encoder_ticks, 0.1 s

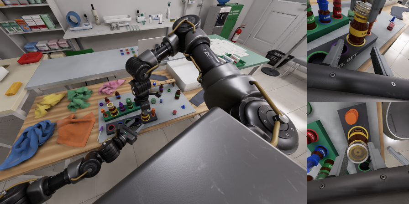R joints 102 29 -115 124 -70 -2 108, 429 -208 120, 1 -2 -100, -96 28 -1, 40. L joints 46 19 -99 112 12 -31 -135, 397 -136 78, 37 -88 -31, -92 -38 -1, 56. Torso joints 696. Base. Head -36 51. Camera 108 -44 636, 51 -37 -78, -59 -81 0
3207,2382,745,3455,1255,2027,3275,40,2574,2263,924,3321,2184,1691,513,56,696,0,0,2048,1639,2628

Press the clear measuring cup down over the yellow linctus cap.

3185,2384,738,3445,1269,2011,3262,30,2577,2263,925,3322,2181,1690,518,56,694,0,0,2048,1640,2628
